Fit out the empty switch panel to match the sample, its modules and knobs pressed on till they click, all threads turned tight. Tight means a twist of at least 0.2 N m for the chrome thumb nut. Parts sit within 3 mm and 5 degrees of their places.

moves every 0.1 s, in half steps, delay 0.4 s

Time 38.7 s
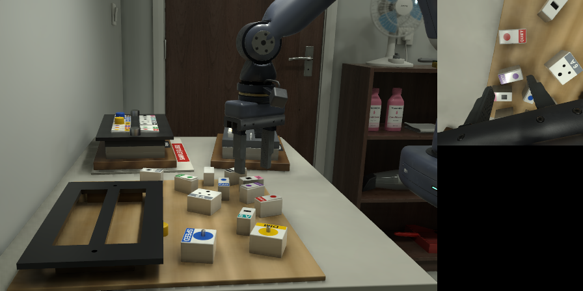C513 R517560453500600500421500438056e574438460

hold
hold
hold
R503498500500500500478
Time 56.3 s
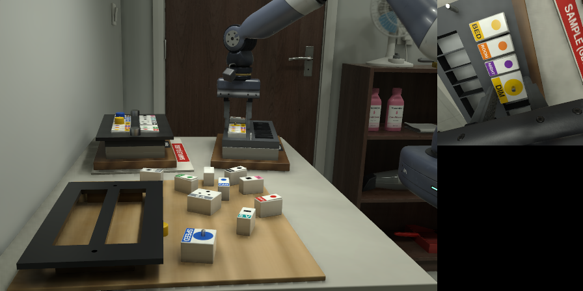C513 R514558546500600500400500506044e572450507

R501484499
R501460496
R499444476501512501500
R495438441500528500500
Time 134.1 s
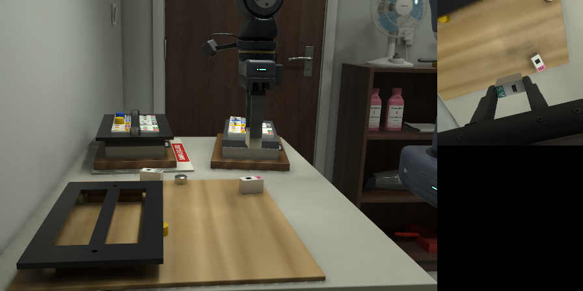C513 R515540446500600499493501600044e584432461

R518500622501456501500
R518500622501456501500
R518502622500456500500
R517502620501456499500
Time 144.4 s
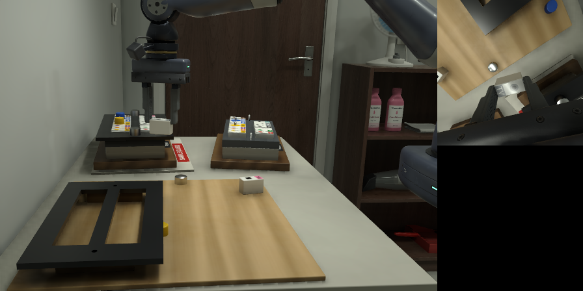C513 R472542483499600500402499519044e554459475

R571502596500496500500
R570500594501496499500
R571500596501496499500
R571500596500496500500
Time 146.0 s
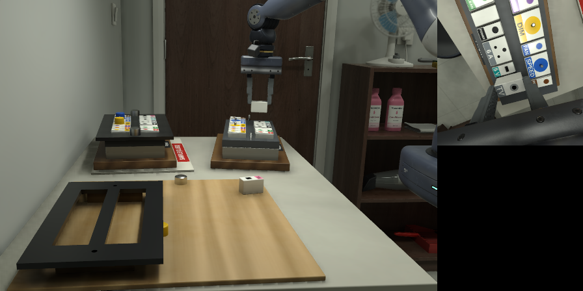C513 R530543565500600499400500506044e584445513

hold
hold
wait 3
R501506496
R503514494
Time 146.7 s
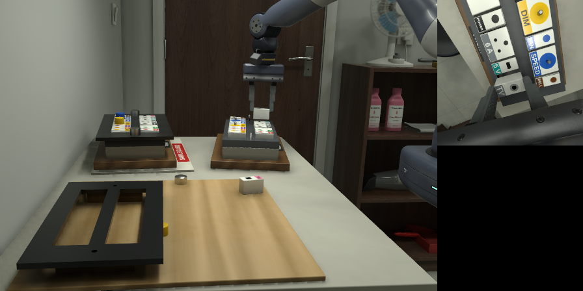C513 R532549567500600500400500506044e583447515

R503520497
R501520499
R500522500
R501526499
R501532499
R500534500
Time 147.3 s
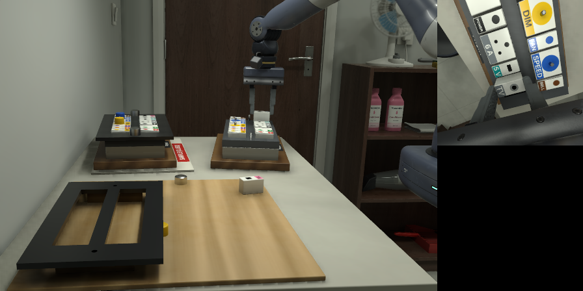C513 R533552567500600500400500506044e582447515

R500534500
R500538500
R501532499
R500528497
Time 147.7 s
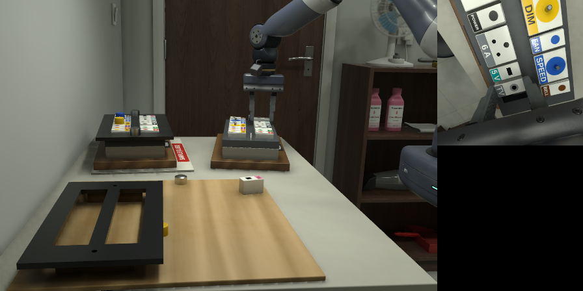C513 R533556567500600500400500506044e581449516

R500512497
R501496499
R501492499
hold
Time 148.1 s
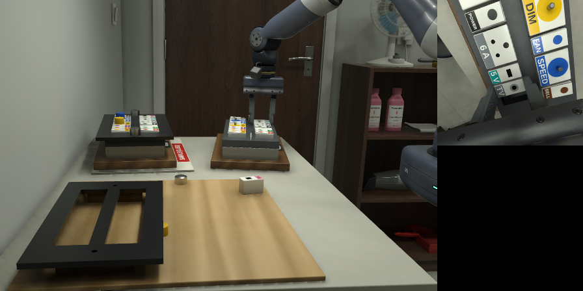C513 R533558567500600500400500506044e580450517

hold
R500492500500500500512
hold
hold
hold
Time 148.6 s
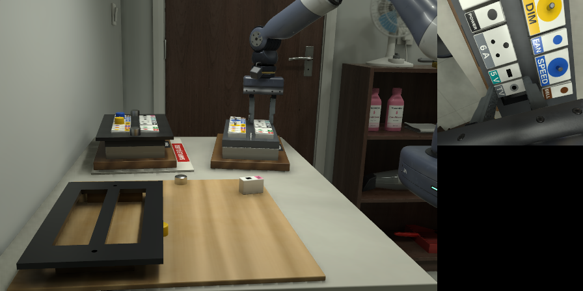C513 R533558567500600500400500506044e581450517

R501486496
R501462496
R499444476500496500500
R492440441500492500500
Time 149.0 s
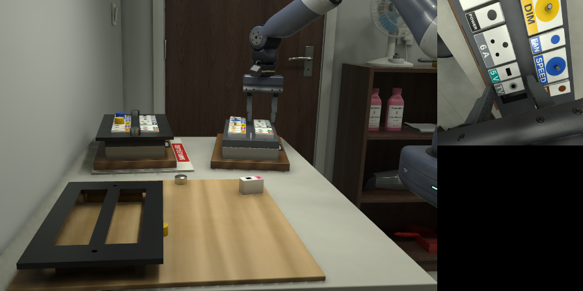C513 R533557567500600500400500506056e581449517

R487456407500490500500
R486482388500488500500
R483500382500486500500
R482506378500486500500
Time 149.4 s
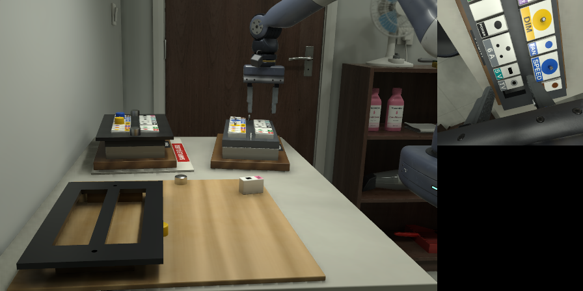C513 R532550565500600500400500505056e583446513

R483506377500486500500
R483506377497486500500
R482504378497486500500
R483504380500486500500
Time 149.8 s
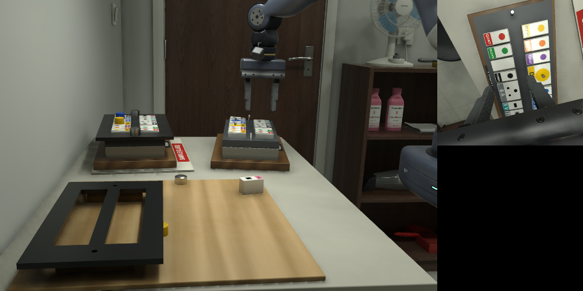C513 R528545539500600501400500495056e585437500

R482506378500486500500
R482506378499486501500
R482506378499486501500
R483504377499486499500
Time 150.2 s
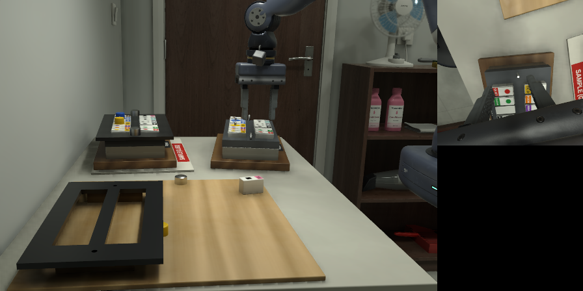C513 R525546516500600500401500486056e585433488

R483510385499486499500
R483524391499486501500
R488536419499490501500
R493544459
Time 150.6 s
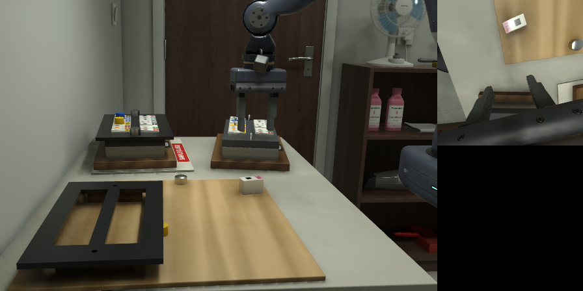C513 R520547485500600501404500474056e583432476

R499536487
R501518499
hold
hold
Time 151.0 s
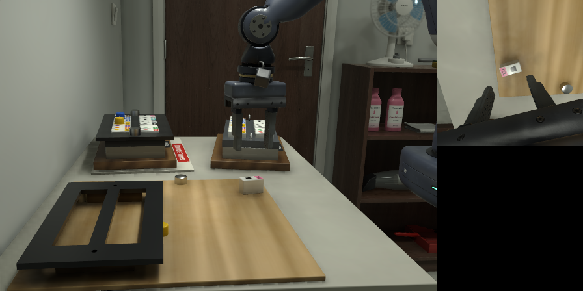C513 R517553465500600501406500466056e579434467

hold
hold
hold
R501498504
hold
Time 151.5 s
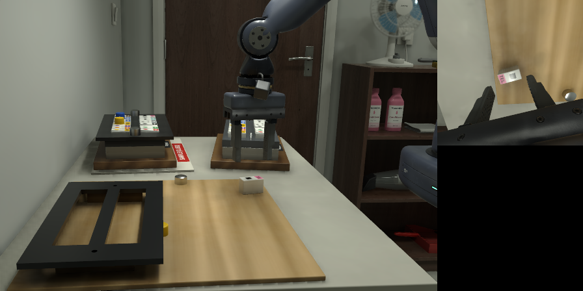C513 R517557464500600500406500466056e576436466

hold
R501500501
hold
R501502501
R501514499
R501528499
R501538499500502500500
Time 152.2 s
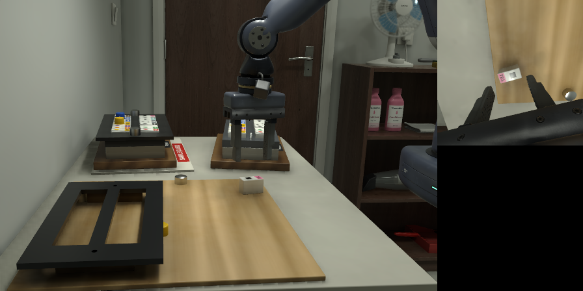C513 R517557465500600500406500466056e576436466

R501542499
R503538500
R503526500
R501512501
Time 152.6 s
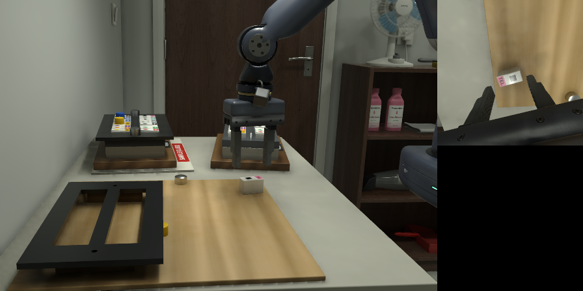C513 R517561464500600500406500466056e574438466

hold
hold
hold
R503498500500500500478
